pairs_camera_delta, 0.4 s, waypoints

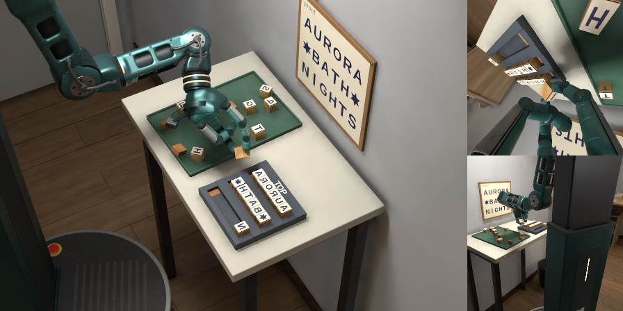R 3 -18 1717, 55 77 31, 54 -61 58, 32, tips 0 29 107, 19 11 156, -19 11 157. Base. Camera 1357, -2 -67 -74

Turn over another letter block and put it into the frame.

position x=+10 y=+44 z=-31 rotation rx=+19.6 ry=+36.9 rz=+12.5 grip=-15 thumb thumb_x=+0 thumb_y=+0 thumb_z=+0 index index_x=-14 index_y=-8 index_z=-6 middle middle_x=+13 middle_y=-8 middle_z=-5 | base forward=+0 left=+0 turn_left=+0.0
